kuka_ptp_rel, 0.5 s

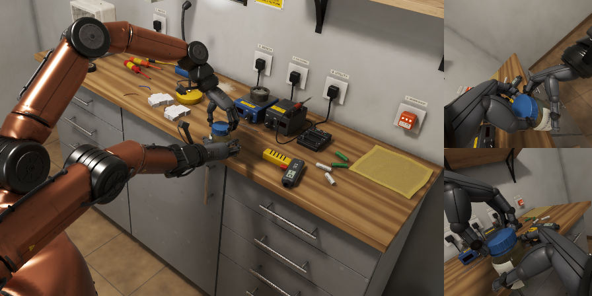R joints -55 93 -7 47 37 -27 44, 503 472 969, 20 94 -29, 98 -21 1, 81, tips 13 -11 103, 17 86 105, 4 89 105, -11 90 102. L joints 56 34 28 73 4 51 -74, 500 475 1017, 0 -1 -100, -86 51 0, 46, tips 13 -10 104, 19 -67 105, 4 -69 105, -11 -64 102. Torso joints 119. Camera 373 -574 1668, 11 82 -57, 99 -9 6

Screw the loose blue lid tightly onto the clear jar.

R: PTP_REL {A1 3.88, A2 -18.58, A3 2.97, A4 34.11, A5 -14.94, A6 -14.77, A7 11.91}
L: PTP_REL {A1 -2.22, A2 -1.78, A3 -4.00, A4 2.48, A5 0.34, A6 -8.19, A7 10.08}
L: GRIP(30.6)
L: SET_thumb({thumb_x 1.6, thumb_y 0.1, thumb_z -0.2})
L: SET_middle({middle_x -1.0, middle_y -0.2, middle_z 0.3})
